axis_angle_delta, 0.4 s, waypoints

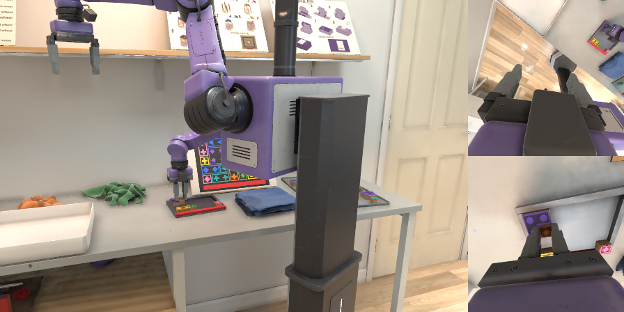R 551 10 43, 0 0 -100, -33 -94 0, 24. L 442 409 539, 0 0 -100, 0 -100 0, 94. Base. Camera -539 753 526, 70 -67 -23, -69 -72 0

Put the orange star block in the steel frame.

right position: 0.0 0.0 -0.3; rotation: 0.34 -0.92 -0.17 0.1; gripper: 1.8
left position: 0.0 0.0 0.0
base: 0.0 0.0 0.0
